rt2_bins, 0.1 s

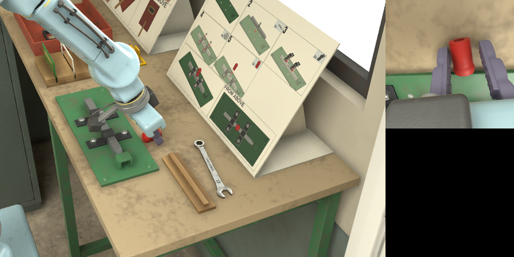R 463 164 937, 37 4 -93, 12 -99 0, 31. Camera 111 -741 1667, 36 72 -60, 90 -43 2

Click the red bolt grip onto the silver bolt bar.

0 128 128 128 128 128 128 254
